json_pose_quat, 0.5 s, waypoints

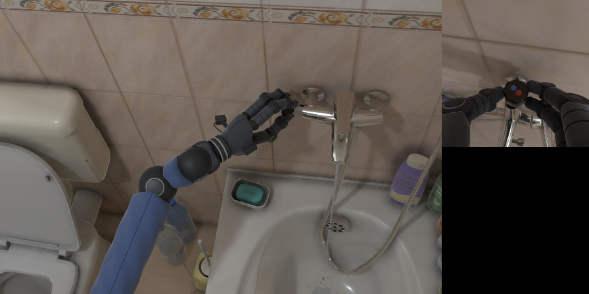R 941 -552 968, 70 -71 -10, 12 -2 99, 33, tips 0 -29 176, 15 26 177, -15 27 178. Camera 197 -655 2115, 47 18 -86, 17 -98 -12
{"arm": {"position": [0.941, -0.552, 0.968], "rotation": [0.630, 0.676, 0.304, 0.231], "gripper": 0.033, "thumb": [0.000, -0.029, 0.176], "index": [0.015, 0.026, 0.177], "middle": [-0.015, 0.027, 0.178]}}

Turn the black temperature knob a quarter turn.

{"arm": {"position": [0.941, -0.555, 0.967], "rotation": [0.678, 0.620, 0.186, 0.348], "gripper": 0.018, "thumb": [0.000, -0.009, 0.170], "index": [0.015, 0.012, 0.173], "middle": [-0.015, 0.012, 0.174]}}
